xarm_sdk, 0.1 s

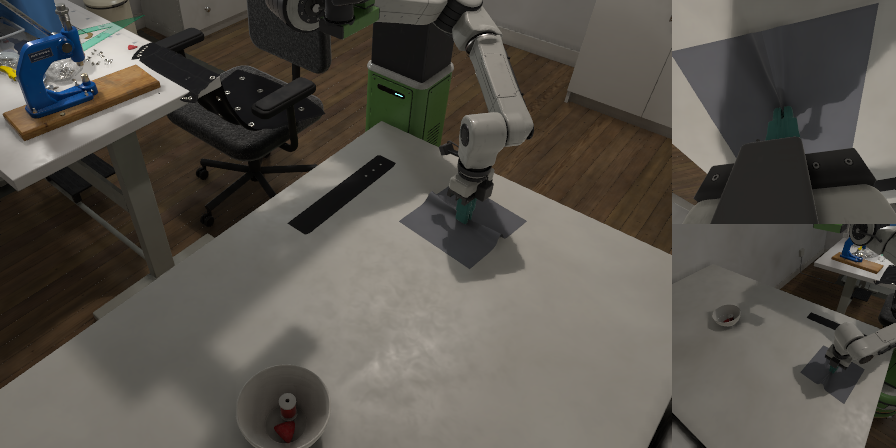R 215 375 818, 0 0 -100, 99 -11 0, 2. Camera 1110 760 1690, -55 -47 -70, -65 76 0
arm.set_servo_cartesian([214.8, 374.8, 817.9, 180.0, -0.3, 83.7])
arm.set_gripper_position(21)

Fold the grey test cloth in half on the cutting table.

arm.set_servo_cartesian([219.5, 374.0, 846.1, 180.0, -0.3, 83.7])
arm.set_gripper_position(0)
